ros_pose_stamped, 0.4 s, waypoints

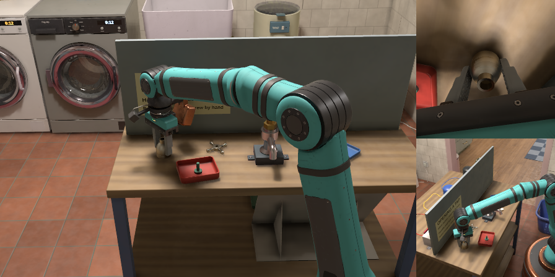R 759 206 876, 0 0 -100, 97 26 0, 47. Camera -413 582 1646, 78 -35 -52, -42 -91 -2
pose: {position: {x: 0.7592, y: 0.2065, z: 0.8758}, orientation: {x: 0.608, y: 0.794, z: -0.002, w: 0.000}}
gripper: {position: 0.0473}

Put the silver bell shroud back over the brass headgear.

pose: {position: {x: 0.7543, y: 0.1984, z: 0.8995}, orientation: {x: 0.608, y: 0.794, z: -0.002, w: 0.000}}
gripper: {position: 0.0395}
